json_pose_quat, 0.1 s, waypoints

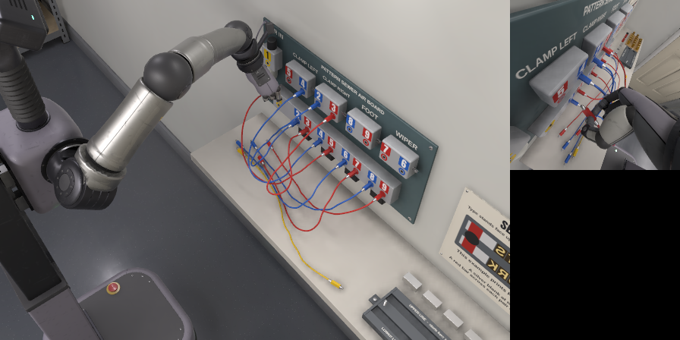R 593 -99 262, 34 30 -89, -5 -94 -34, 1, tips 17 28 91, 16 47 91, 5 38 53, -9 37 47. Base. Camera -62 -953 1269, 36 52 -77, 80 -60 -4
{"arm": {"position": [0.593, -0.099, 0.262], "rotation": [0.166, -0.971, 0.054, -0.164], "gripper": 0.001, "thumb": [0.017, 0.028, 0.091], "index": [0.016, 0.047, 0.091], "middle": [0.005, 0.038, 0.053], "ring": [-0.009, 0.037, 0.047]}, "base": [0.000, 0.000, 0.000]}

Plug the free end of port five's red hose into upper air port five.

{"arm": {"position": [0.609, -0.097, 0.260], "rotation": [0.175, -0.974, 0.002, -0.141], "thumb": [0.017, 0.038, 0.085], "index": [0.017, 0.039, 0.087], "ring": [-0.009, 0.036, 0.047]}}
